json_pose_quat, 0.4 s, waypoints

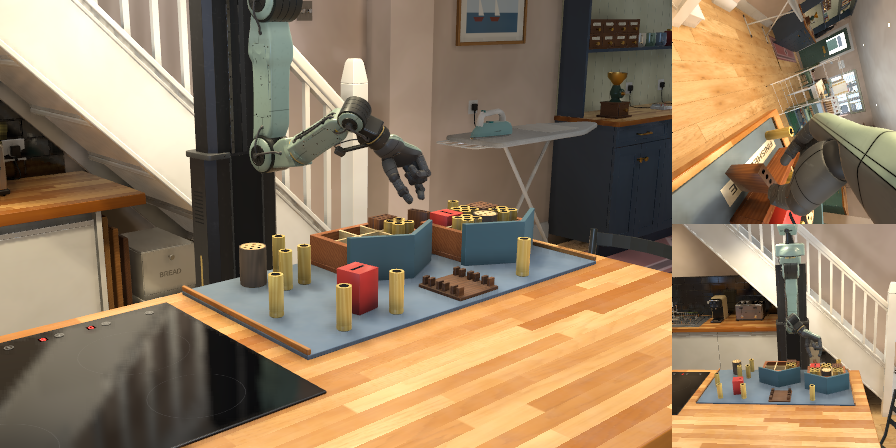R 453 131 1061, 50 5 -87, -10 99 0, 19, tips 20 30 149, 20 83 150, 8 52 89, -13 49 79. Base. Camera 1713 -1405 1494, -69 68 -25, 71 71 0
{"arm": {"position": [0.453, 0.131, 1.061], "rotation": [0.258, -0.049, 0.965, 0.012], "gripper": 0.019, "thumb": [0.020, 0.030, 0.149], "index": [0.020, 0.083, 0.150], "middle": [0.008, 0.052, 0.089], "ring": [-0.013, 0.049, 0.079]}, "base": [0.000, 0.000, 0.000]}

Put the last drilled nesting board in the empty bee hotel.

{"arm": {"position": [0.453, 0.131, 1.059], "rotation": [0.258, -0.049, 0.965, 0.014], "gripper": 0.018, "thumb": [0.020, 0.031, 0.149], "ring": [-0.013, 0.048, 0.079]}, "base": [0.000, 0.000, 0.001]}
